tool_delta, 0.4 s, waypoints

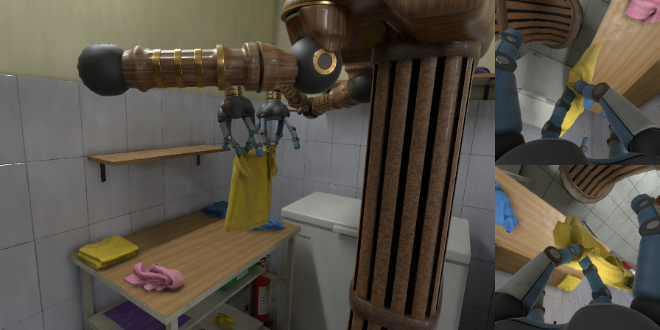R 100 123 1141, -1 98 -17, -68 -13 -72, 1, tips 0 -7 180, 115 0 177, -2 14 180, -115 0 177. L -19 120 984, 15 99 5, -84 16 -51, 1, tips 0 5 180, 115 0 177, 1 -15 180, -123 0 175. Base. Camera 592, 0 17 98, 100 -3 0

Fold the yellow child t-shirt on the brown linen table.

R502495534500501495499t500510494i500500500m502486493r500500500 L508501529501500493499t500490494i500500500m498513493r494500496 B500500500
